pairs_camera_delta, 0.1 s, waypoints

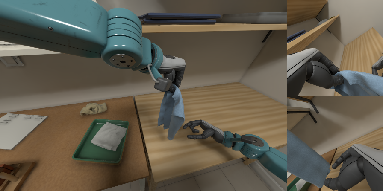R 210 171 453, -96 27 8, -10 -61 79, 18, tips 15 24 125, 16 70 126, 6 44 74. L 102 -29 325, 26 61 75, -73 63 -26, 0, tips 16 -38 126, 21 -53 126, 5 -49 126. Base. Head -12 38. Camera 551, 0 -79 -62

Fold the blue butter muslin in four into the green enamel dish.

R: position x=-5 y=+1 z=-2 rotation rx=+0.0 ry=+0.8 rz=+0.6 thumb thumb_x=+0 thumb_y=+0 thumb_z=+0 index index_x=+0 index_y=+0 index_z=+0 middle middle_x=+0 middle_y=+0 middle_z=+0 | L: position x=-9 y=-2 z=+4 rotation rx=+0.0 ry=-5.1 rz=-4.0 thumb thumb_x=+3 thumb_y=-35 thumb_z=-17 index index_x=-2 index_y=+23 index_z=-11 middle middle_x=+0 middle_y=+12 middle_z=-7 | base forward=+0 left=+0 turn_left=+0.0 | head pan=-0.1 tilt=+0.0
